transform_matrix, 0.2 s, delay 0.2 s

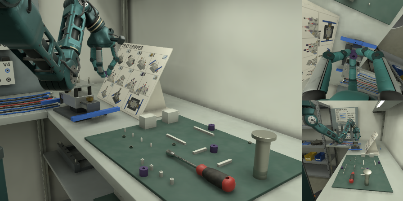R 589 -10 189, 10 -1 -100, -61 79 -7, 14, tips 0 -14 152, 15 9 152, -13 7 152. Base. Camera -393 -400 361, 94 21 -26, 22 -98 0
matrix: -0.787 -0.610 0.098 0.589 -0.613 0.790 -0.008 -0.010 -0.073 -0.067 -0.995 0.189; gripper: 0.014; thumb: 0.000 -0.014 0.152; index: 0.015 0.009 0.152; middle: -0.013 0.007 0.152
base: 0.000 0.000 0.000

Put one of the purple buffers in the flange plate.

matrix: -0.801 -0.598 0.031 0.639 -0.599 0.801 -0.002 0.052 -0.023 -0.020 -1.000 0.193; gripper: 0.000; thumb: 0.000 -0.005 0.147; index: 0.002 0.001 0.144; middle: -0.001 0.002 0.146
